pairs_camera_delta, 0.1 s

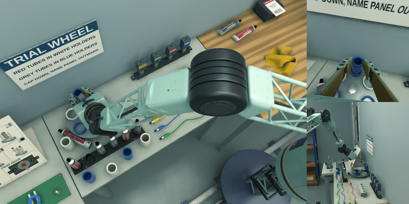R -336 -33 1176, -49 -32 81, 80 -54 27, 43. Base. Camera 2099, 4 -39 -92

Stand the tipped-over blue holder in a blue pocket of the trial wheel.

position x=-1 y=+3 z=+6 rotation rx=-0.2 ry=+0.6 rz=-0.3 grip=-4 | base forward=+0 left=+0 turn_left=+0.0
